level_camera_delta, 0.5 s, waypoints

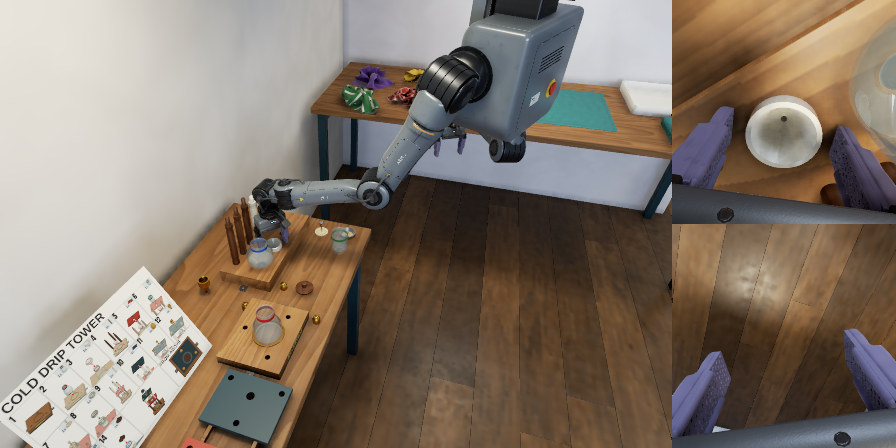R 461 913 1629, 0 100 0, -98 0 -21, 94. L -224 980 1133, 0 100 0, -85 0 -53, 80. Base. Camera 1763, -1 62 78, 100 1 0

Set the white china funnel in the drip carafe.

R500500500 L500501500500500500465 B500500500
